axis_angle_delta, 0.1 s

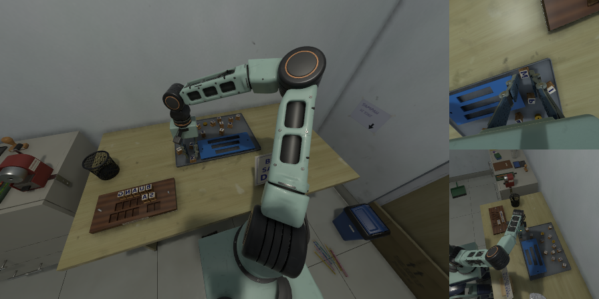R 458 140 70, 0 0 -100, 9 100 0, 28. Base. Camera -5 113 602, 63 -18 -76, -28 -96 0

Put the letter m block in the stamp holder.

position: 0.0 0.0 -0.3; rotation: -0.10 -0.07 -0.99 0.1
base: 0.0 0.0 0.0
